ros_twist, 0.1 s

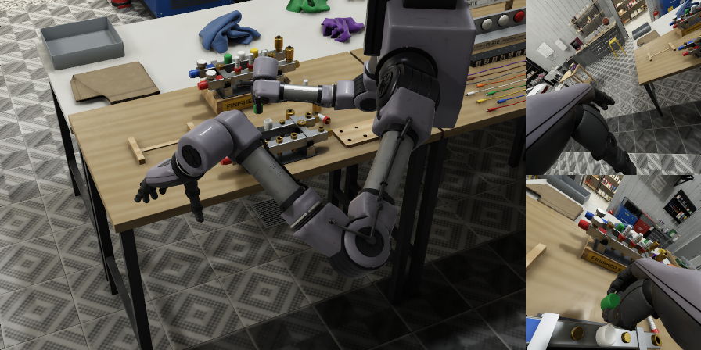R 423 -489 131, 1 -1 -100, 20 -98 1, 22, tips 15 28 124, 22 65 125, 5 66 125, -12 43 56, -28 40 51. L 480 400 458, 0 0 -100, -82 57 0, 96, tips 15 12 123, 26 -105 124, 5 -106 125, -16 -106 122, -40 -102 103. Base. Camera 202 1417 1335, 8 -79 -61, -99 -10 -1

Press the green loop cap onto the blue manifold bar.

right_twist: {linear: {x: 0.016, y: 0.118, z: -0.072}, angular: {x: -0.04, y: -0.04, z: 0.17}}
right_gripper: {position: 0.007}
right_thumb: {thumb_x: 0.000, thumb_y: 0.000, thumb_z: 0.000}
right_index: {index_x: 0.000, index_y: 0.000, index_z: 0.000}
right_middle: {middle_x: 0.000, middle_y: 0.000, middle_z: 0.000}
right_ring: {ring_x: 0.000, ring_y: 0.000, ring_z: 0.000}
right_little: {little_x: 0.000, little_y: 0.000, little_z: 0.000}
left_twist: {linear: {x: 0.000, y: 0.000, z: 0.000}, angular: {x: 0.00, y: 0.00, z: 0.00}}
left_gripper: {position: 0.096}
left_thumb: {thumb_x: 0.000, thumb_y: 0.000, thumb_z: 0.000}
left_index: {index_x: 0.000, index_y: 0.000, index_z: 0.000}
left_middle: {middle_x: 0.000, middle_y: 0.000, middle_z: 0.000}
left_ring: {ring_x: 0.000, ring_y: 0.000, ring_z: 0.000}
left_little: {little_x: 0.000, little_y: 0.000, little_z: 0.000}
cmd_vel: {linear: {x: 0.000, y: 0.000}, angular: {z: 0.00}}
